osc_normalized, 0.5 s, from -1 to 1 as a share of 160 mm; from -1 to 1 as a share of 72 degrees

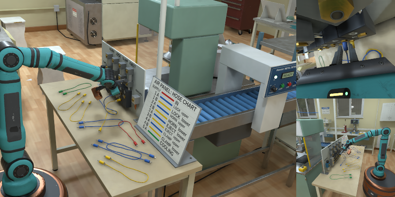R 725 -50 107, 61 29 -74, -26 -81 -53, 20. Camera -533 -1411 984, 68 59 -44, 68 -73 5

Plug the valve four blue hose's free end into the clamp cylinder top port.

[-0.231, 0.085, 0.053, -0.054, 0.010, 0.103, 0.64]
